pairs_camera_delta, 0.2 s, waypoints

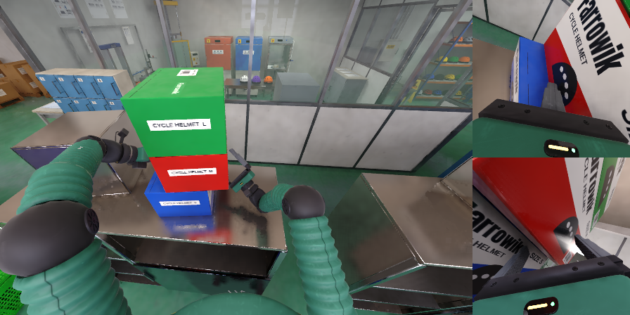R -55 13 712, -68 -72 13, 63 -67 -39, 110. L -296 12 680, 47 14 87, 88 -12 -46, 0. Base. Head 0 41. Camera 1947, 0 -75 -66

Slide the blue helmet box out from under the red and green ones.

R: position x=+8 y=-5 z=-7 rotation rx=+4.7 ry=+4.1 rz=-6.6 | L: position x=-2 y=+3 z=+4 rotation rx=+0.1 ry=+0.2 rz=-0.3 | base forward=+0 left=+0 turn_left=+0.0
